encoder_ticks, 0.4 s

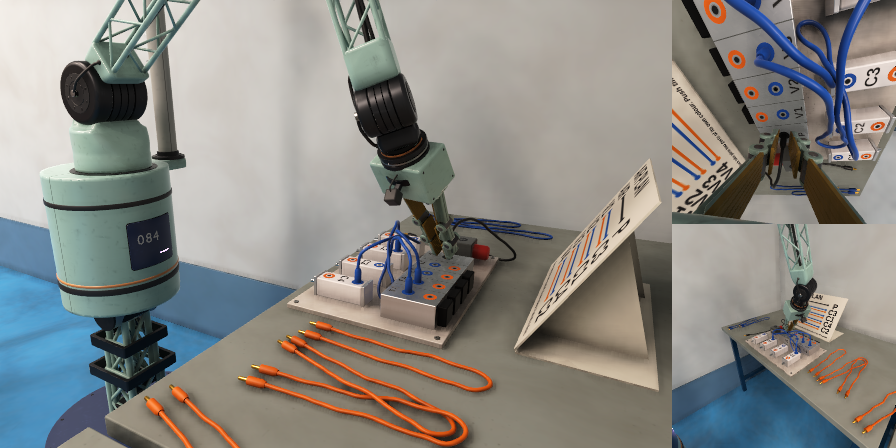R joints 0 47 112 75 33 -141, 806 180 888, 17 52 -84, -95 31 0, 20. Torso joints 155. Base. Camera 1077 -735 1208, -48 83 -29, 87 50 0
2045,2582,3321,2903,2418,448,20,155,0,0,2048

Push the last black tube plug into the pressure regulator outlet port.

2079,2521,3337,2814,2446,516,20,155,0,0,2048
